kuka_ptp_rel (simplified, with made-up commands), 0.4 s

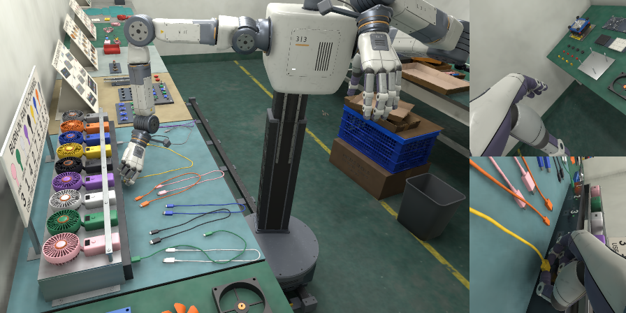R joints -10 94 -71 98 -60 -44 122, 257 -633 18, 17 -56 -81, 96 26 2, 4, tips 19 33 107, 19 60 107, 7 46 62, -10 43 55, -22 42 50. L joints 104 12 -74 81 66 -97 64, 606 -13 498, 0 0 -100, -100 0 0, 96, tips 15 12 123, 21 -106 124, 4 -106 125, -13 -107 122, -28 -104 102. Torso joints 793. Base. Camera 1285 -321 791, -84 6 -54, 4 100 5

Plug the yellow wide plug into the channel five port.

R: PTP_REL {A1 -0.30, A2 0.59, A3 -0.36, A4 3.21, A5 2.24, A6 -2.05, A7 -3.01}
R: GRIP(0.0)
R: SET_thumb({thumb_x -0.4, thumb_y -1.9, thumb_z 0.7})
L: PTP_REL {A1 -0.08, A2 0.70, A3 0.18, A4 0.73, A5 0.11, A6 -0.02, A7 0.07}
